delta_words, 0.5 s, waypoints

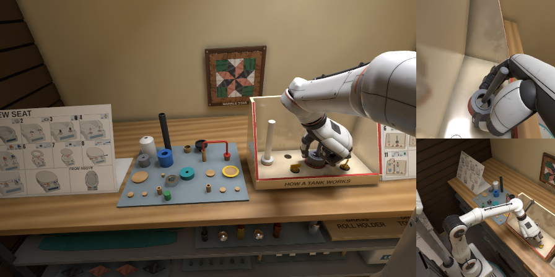R 354 464 575, -3 95 32, 97 10 -20, 52, tips 21 30 176, 34 103 178, 9 104 178, -14 58 85, -30 58 76. Base. Camera 531, -3 54 84, 100 5 0

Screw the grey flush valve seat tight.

R left 2 away 1 tipnear 1 cw 21 open 3t500499500i500502500m500502500r500499501l500499500 B500500500
